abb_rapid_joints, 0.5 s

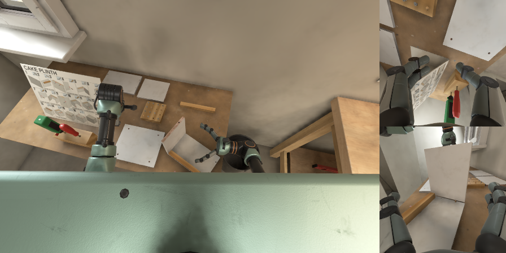R joints -2 4 56 98 -85 -36, 367 -41 111, 16 99 0, 99 -16 0, 126, tips 0 -90 136, 12 89 137, -12 89 137. L joints 6 8 99 -9 -96 0, 484 345 159, 16 29 -94, -99 -1 -17, 51, tips 0 35 145, 12 -33 147, -12 -33 147. Torso joints 851. Base. Camera 114 1 830, 42 0 -91, 1 -100 0
T_ROB_R: MoveAbsJ [-1.7,3.8,56.1,98.5,-84.9,-35.9], vmax, fine, tool0;
T_ROB_R: g_MoveTo 126.1;
T_ROB_R: Set_thumb [0.0,-90.4,135.6];
T_ROB_R: Set_index [11.5,89.2,137.0];
T_ROB_R: Set_middle [-11.5,88.9,137.0];
T_ROB_L: MoveAbsJ [5.9,7.7,99.3,-9.2,-95.5,0.4], vmax, fine, tool0;
T_ROB_L: g_MoveTo 51.0;
T_ROB_L: Set_thumb [0.0,34.8,145.2];
T_ROB_L: Set_index [11.5,-33.4,146.5];
T_ROB_L: Set_middle [-11.5,-33.1,146.6];
Set_torso [850.8];
Set_base [0.0,0.0,0.0];

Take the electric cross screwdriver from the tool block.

T_ROB_R: MoveAbsJ [-1.9,3.7,56.3,98.4,-84.8,-35.9], vmax, fine, tool0;
T_ROB_R: Set_thumb [0.0,-90.4,135.7];
T_ROB_R: Set_index [11.5,89.1,137.1];
T_ROB_R: Set_middle [-11.5,89.4,136.4];
T_ROB_L: MoveAbsJ [11.0,29.7,95.8,15.5,-95.7,-14.2], vmax, fine, tool0;
T_ROB_L: g_MoveTo 56.9;
T_ROB_L: Set_thumb [0.0,37.6,144.9];
T_ROB_L: Set_index [11.5,-36.8,146.4];
T_ROB_L: Set_middle [-11.5,-36.4,146.4];
